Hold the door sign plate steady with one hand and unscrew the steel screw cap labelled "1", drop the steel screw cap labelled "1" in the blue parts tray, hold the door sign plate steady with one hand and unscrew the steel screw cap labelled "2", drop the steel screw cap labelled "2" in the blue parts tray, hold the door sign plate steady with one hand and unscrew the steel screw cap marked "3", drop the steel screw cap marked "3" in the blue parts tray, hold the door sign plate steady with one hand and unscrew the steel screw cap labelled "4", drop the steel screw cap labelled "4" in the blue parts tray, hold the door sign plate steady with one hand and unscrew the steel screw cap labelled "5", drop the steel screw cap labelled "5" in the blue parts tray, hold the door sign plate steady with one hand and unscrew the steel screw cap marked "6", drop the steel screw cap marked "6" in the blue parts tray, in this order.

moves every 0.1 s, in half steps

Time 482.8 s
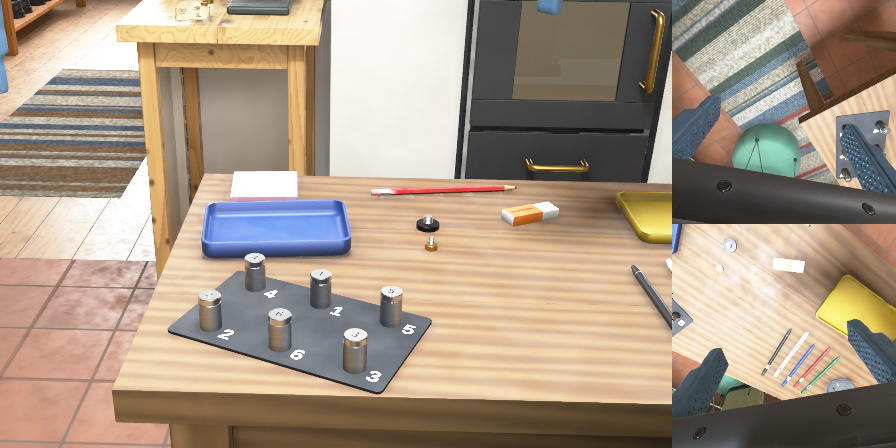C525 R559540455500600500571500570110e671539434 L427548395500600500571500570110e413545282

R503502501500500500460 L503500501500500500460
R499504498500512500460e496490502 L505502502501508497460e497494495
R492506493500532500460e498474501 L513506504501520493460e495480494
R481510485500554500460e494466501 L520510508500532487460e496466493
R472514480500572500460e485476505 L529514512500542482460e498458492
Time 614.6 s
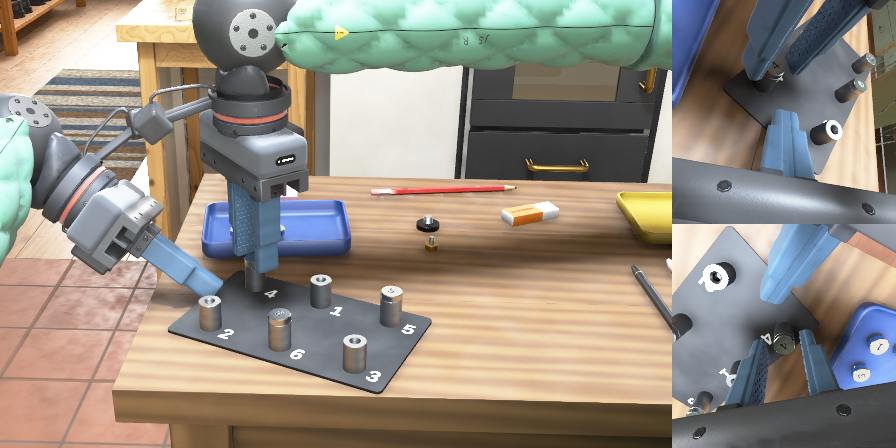C525 R483593425500600501445500584030e608541443 L475598418580558487504472404000e434585302

R503504501498518501500
hold
hold
R501502497
R499502498500498500471
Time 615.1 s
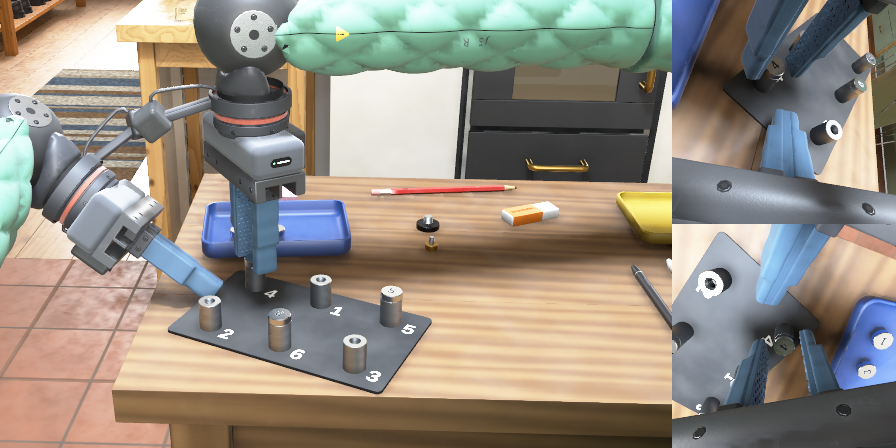C525 R483594425500600500448500586030e608541443 L475598418580558487504472404000e434585302

hold
R503500501
hold
R503500501500494500500
R503500501500454500500
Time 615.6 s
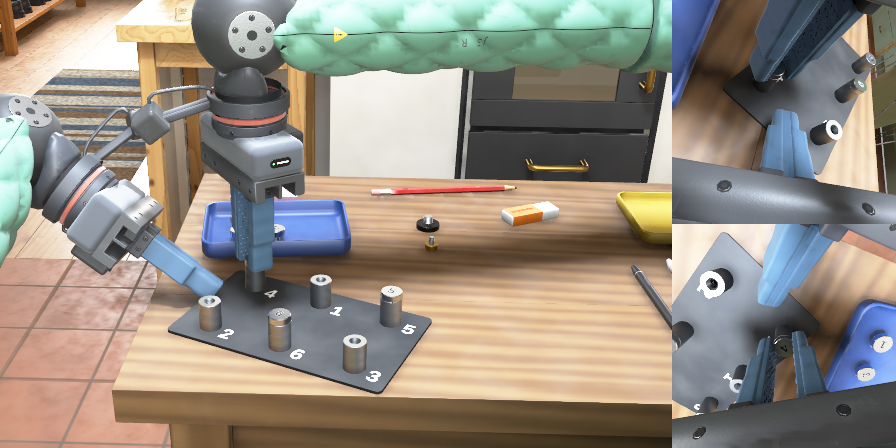C525 R482594425500600500447500585017e607541443 L475598418580558487504472404000e434585302

R503500501500412500500
R503500501500388500500
R503500501501382502500e493494499
R503500501501384502500
R503500501500384500500
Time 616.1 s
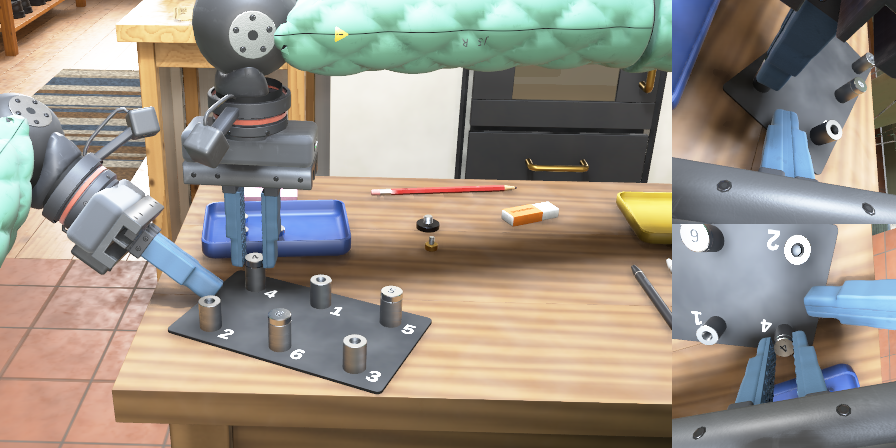C525 R483594425500600500400500499018e608541443 L475598418580558487504472404000e434585302

R503500501500386500500
R501500502501384502500e493498499
R500500500501384502500
R500500500501384502500
R500500500500384500500e496496500
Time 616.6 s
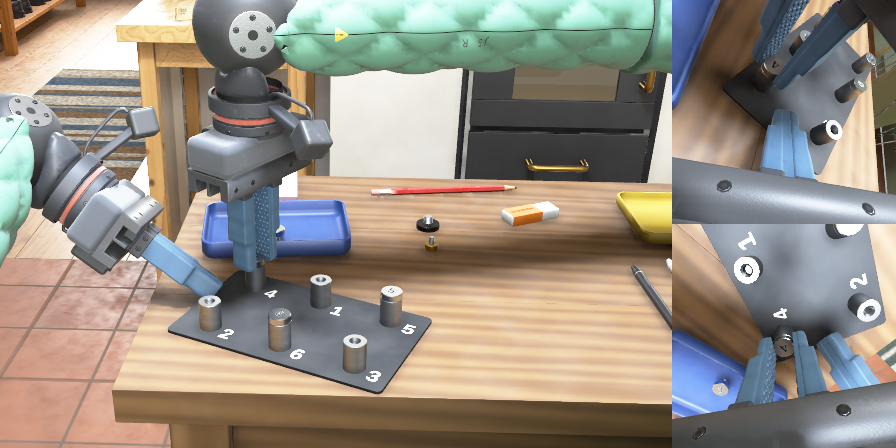C525 R483594425500600500442500419018e608542443 L475598418580558487504472404000e434585302

R500500500500382500500
R500500500501386502500
R500500500499386503500
R500500500498386501500e496492500
R500500500500384500500
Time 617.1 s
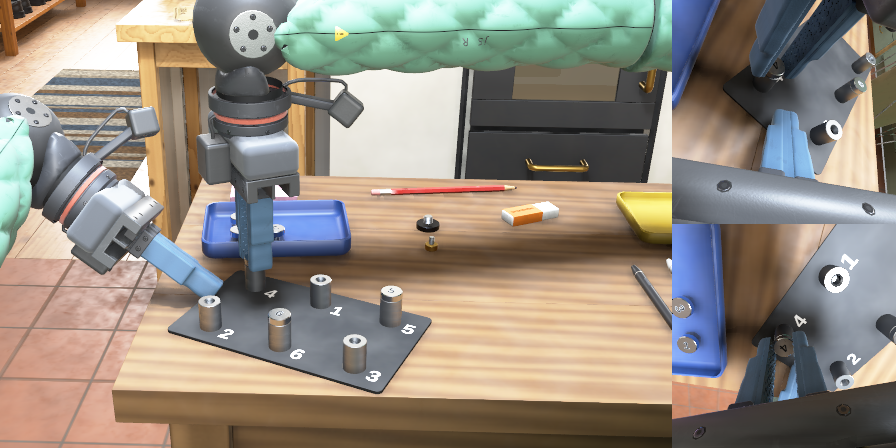C525 R483594425500600500541500409018e608541443 L475598418580558486504472404000e434585302

R501500497500384500500
R501500497500382500500
R501500497498386501500
R501500497498382501500
R501500497500382500500e494494501
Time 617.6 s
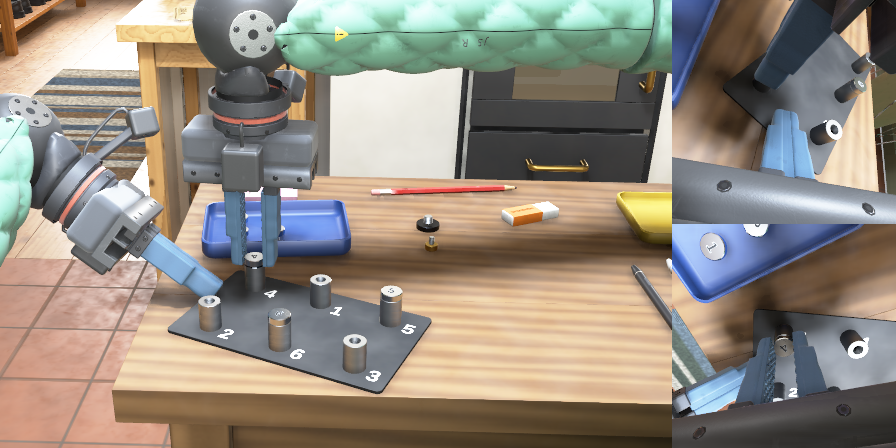C525 R483594425500600500599500489018e608542443 L474598418580558486504472404000e434585302

R501500497500382500500
R501500497500382500500
R503500496500382500500
R504500498500386500500
R504500498499394498515e494492501
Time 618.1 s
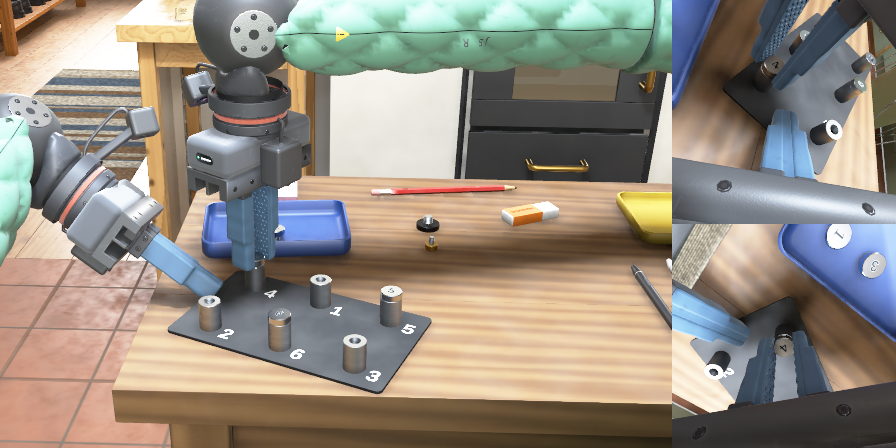C525 R482593425499600500551500586018e608541443 L475598418580558486504472404000e434585302

R504500498499430498512
R504500498500472500500
hold
R503502501500508500500
R500502500500546500500
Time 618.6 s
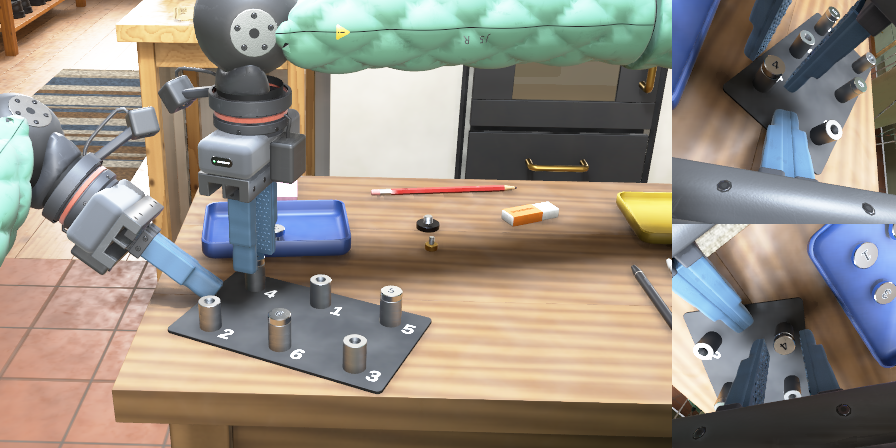C525 R483593425500600500536500593030e608540443 L475598418580558487504472404000e434585302

R500502500500588500500
R503502501500612500500
R503502501500614500500
R503500501500614500500e496494500
R503500501498612501500
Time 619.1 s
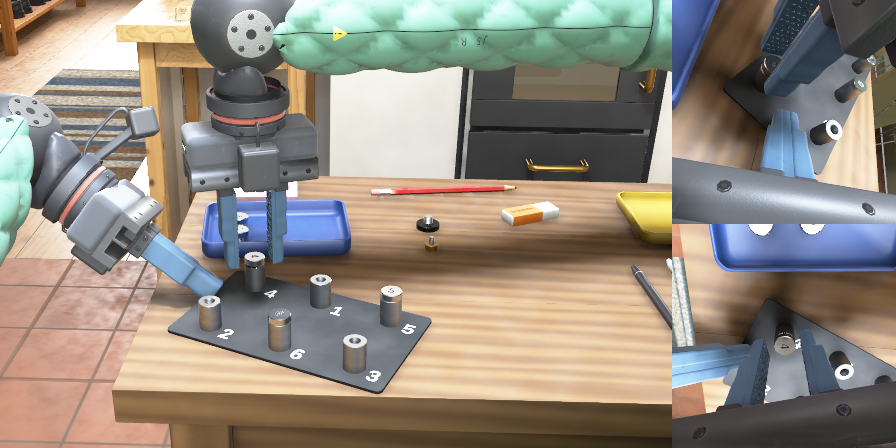C525 R482593425500600500598500522030e607541443 L475598418580558487504472404000e434585302

R503500501500616500500
R502502499500618500500
R502502499501614502500e493500499
R503502501501616502500
R503500501500612500500
